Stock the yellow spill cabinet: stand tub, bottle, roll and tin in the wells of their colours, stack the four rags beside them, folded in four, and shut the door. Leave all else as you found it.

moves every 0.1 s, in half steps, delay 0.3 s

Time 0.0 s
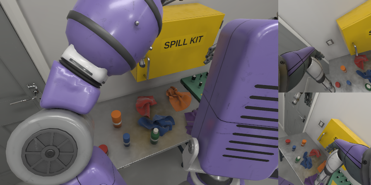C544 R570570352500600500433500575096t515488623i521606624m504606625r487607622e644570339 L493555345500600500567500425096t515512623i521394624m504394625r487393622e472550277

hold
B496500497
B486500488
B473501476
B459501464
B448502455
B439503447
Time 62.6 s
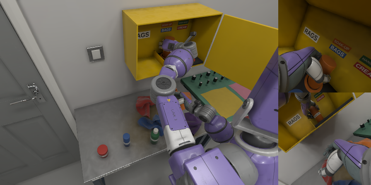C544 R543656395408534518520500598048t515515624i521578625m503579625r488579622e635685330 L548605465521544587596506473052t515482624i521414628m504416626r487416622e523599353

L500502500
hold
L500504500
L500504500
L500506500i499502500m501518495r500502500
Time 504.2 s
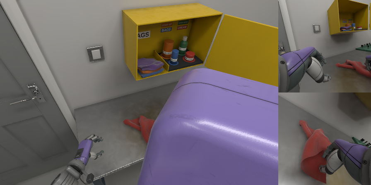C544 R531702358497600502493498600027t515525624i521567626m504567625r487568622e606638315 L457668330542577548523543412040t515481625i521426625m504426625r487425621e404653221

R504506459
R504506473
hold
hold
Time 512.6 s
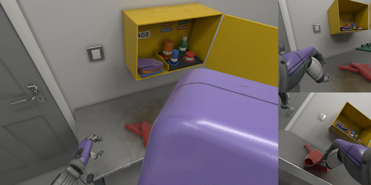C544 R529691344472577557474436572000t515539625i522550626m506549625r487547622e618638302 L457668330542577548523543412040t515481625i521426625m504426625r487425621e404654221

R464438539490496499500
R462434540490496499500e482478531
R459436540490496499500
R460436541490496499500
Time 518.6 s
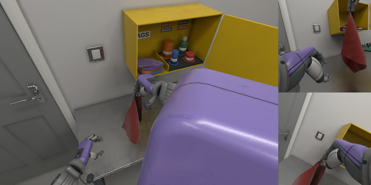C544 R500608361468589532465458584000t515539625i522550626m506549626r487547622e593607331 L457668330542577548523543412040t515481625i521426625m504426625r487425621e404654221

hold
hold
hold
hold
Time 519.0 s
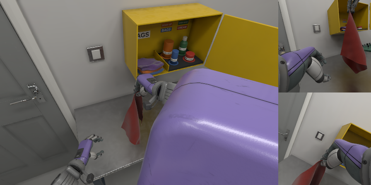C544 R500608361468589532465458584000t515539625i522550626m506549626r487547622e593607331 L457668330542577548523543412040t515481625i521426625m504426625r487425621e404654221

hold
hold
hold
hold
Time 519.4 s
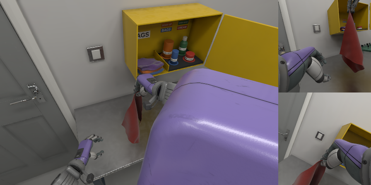C544 R500608361468589532465458584000t515539625i522550626m506549626r487547622e593607331 L457668330542577548523543412040t515481625i521426625m504426625r487425621e404654221

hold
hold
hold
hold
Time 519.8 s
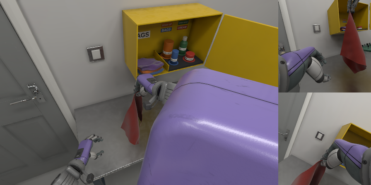C544 R500608361468589532465458584000t515539625i522550626m506549626r487547622e593607331 L457668330542577548523543412040t515481625i521426625m504426625r487425621e404654221

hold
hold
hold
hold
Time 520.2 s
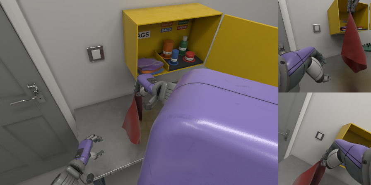C544 R500608361468589532465458584000t515539625i522550626m506549626r487547622e593607331 L457668330542577548523543412040t515481625i521426625m504426625r487425621e404654221

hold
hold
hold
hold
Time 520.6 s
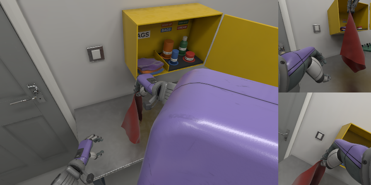C544 R500608361468589532465458584000t515539625i522550626m506549626r487547622e593607331 L457668330542577548523543412040t515481625i521426625m504426625r487425621e404654221

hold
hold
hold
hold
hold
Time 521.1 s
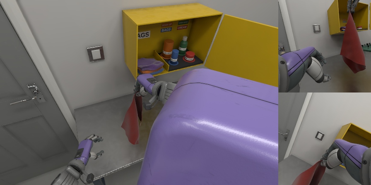C544 R500608361468589532465458584000t515539625i522550626m506549626r487547622e593607331 L457668330542577548523543412040t515481625i521426625m504426625r487425621e404654221

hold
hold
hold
L496500505496506491500
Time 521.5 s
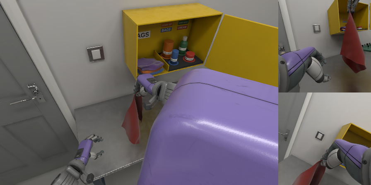C544 R500608361468589532465458584000t515539625i522550626m506549626r487547622e593607331 L457668330542577548523543412040t515481625i521426625m504426625r487425621e404654221

R498500501500498500500 L492498510492510484500
R497500499500494500500 L489496512492512481500
R496500498498492501500 L492498513491512480500
R495498496500488500500 L492498510491512480500
R495498496500486500500 L491496511493512478500e478456517
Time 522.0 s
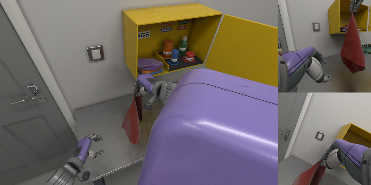C544 R499608361468589531463458583000t515539625i522550626m506549626r487547622e593607330 L457668331551575542521537410040t515481625i521426625m504426625r487425621e401649223

R493500497500482500500 L491498511493512478500
R493502497500482500500 L491498511491512480500
R492502496501480502500 L491498511491512480500
R492498496499478503500 L490498514491512480500
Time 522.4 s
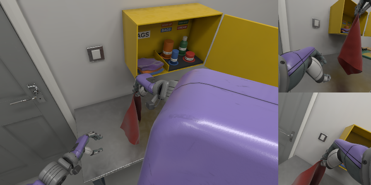C544 R498608360465589528456458579000t515540625i522550626m506549626r487547622e595608330 L456667333565568533518529406040t515481625i521426625m504426625r487425621e397641226

R492498496498478501500 L493498514491510480500
R492500496500480500500 L499498513491512480500
R489502495500480500500 L501496512493512478500
R491500497500480500500 L504496514493512478500
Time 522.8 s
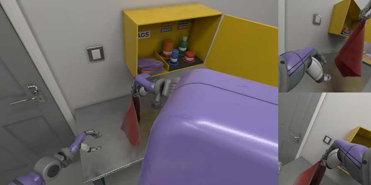C544 R496608359461589522445458572000t515540625i522550626m506549626r487547622e597609328 L454666335576560524514521403040t515481625i521426625m504426625r487425621e396637231

R492498496500482500500 L506496516493512478500
R493498497501484502500e505496497 L510496518493512478500
R495500496500486500500 L514496517491512480500
R496500498500490500500 L517496518492512481500
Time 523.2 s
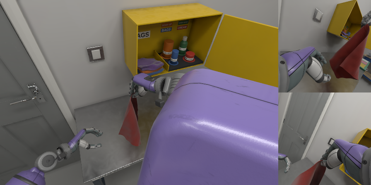C544 R495608358458589518436458565000t515540625i522550626m506549625r487547622e597610328 L455665338585550515509514401040t515481625i521426625m504426625r487425621e398642233

R497500499498494501500 L517494518492512481500
R497502499498496501500 L517496518491512480500
R499500498500496500500 L518496519491510480500
L518496519492510481500
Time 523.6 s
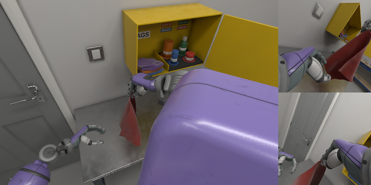C544 R493608357457589514431457559000t515540625i522550626m506549625r487547622e598610328 L458664341592538505502508400040t515481625i521426625m504426625r487425621e402647240

R500500500 L519496518492512481500
L518496517492512481500
L509498511497506488500
L503500505499502496500
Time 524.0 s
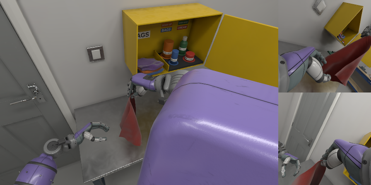C544 R493608357457589513430457557000t515540625i522550626m506549625r487547622e598610328 L462662344597523494493501400040t515481625i521426625m504426625r487425621e408652250

L500500500
hold
hold
hold
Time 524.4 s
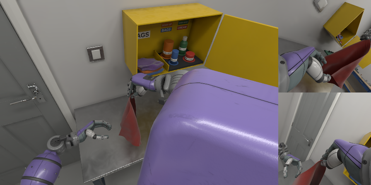C544 R493608357457589513430457557000t515540625i522550626m506549625r487547622e598610328 L464662346598517490490500401040t515481625i521426625m504426625r487425621e410653252

hold
hold
hold
hold
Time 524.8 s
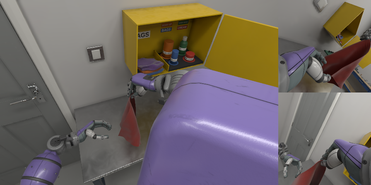C544 R493608357456589513430457557000t515540625i522550626m506549625r487547622e598610328 L464662346598518490490500400040t515481625i521426625m504426625r487425621e410653252

hold
hold
hold
hold
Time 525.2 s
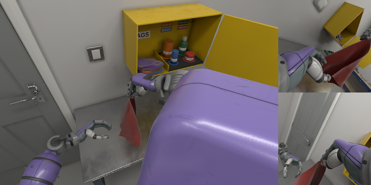C544 R493608357456589513430457558000t515540625i522550626m506549625r487547622e598610328 L464662346598518490490500400040t515481625i521426625m504426625r487425621e410653252

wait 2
L503500498
L516502494
L530504492e498500494
L537504490
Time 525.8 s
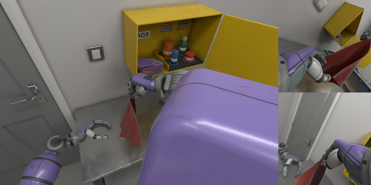C544 R493608357456589513430457558000t515540625i522550626m506549625r487547622e598610328 L464662346598518490490500400040t515481625i521426625m504426625r487425621e410653252

L537502490
L537506490
L534504494
L531504496
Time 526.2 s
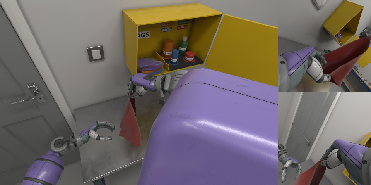C544 R493608357456589513430457557000t515540625i522550626m506549625r487547622e598610328 L469662344598518490490500400040t515481625i521426625m504426625r487425621e410654251

L528504495
L527504497
L525504498
L514502500
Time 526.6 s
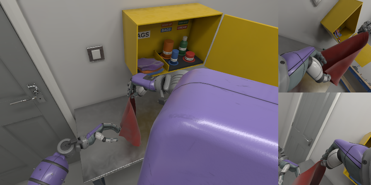C544 R493608357457589513430457558000t515540625i522550626m506549625r487547622e598610328 L476663343598518490490500400040t515481625i521426625m504426625r487425621e411655251

L506502498
hold
hold
hold
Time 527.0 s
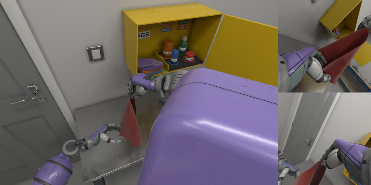C544 R493608357456589513430457558000t515540625i522550626m506549625r487547622e598610328 L480664342598518490490500400040t515481625i521426625m504426625r487425621e412656251

Lt500494500i500504500m500505500r500504500
hold
Lt500494500i500504500m500505500r500504500
Lt500495500i500504500m500505500r500504500
Lt500495500i500504500m500505500r500504500
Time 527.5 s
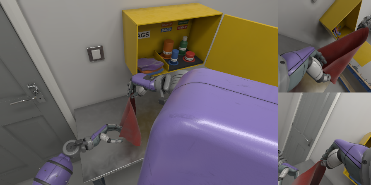C544 R493608357456589513430457558000t515540625i522550626m506549625r487547622e598610328 L480664342598518490490500400033t515477625i521429625m504429625r487428621e412656251

Lt500495500i500504500m500505500r500504500
Lt500495500i500504500m500505500r500504500
Lt500496500i500504500m500505500r500504500
Lt500495500i500504500m500505500r500504500
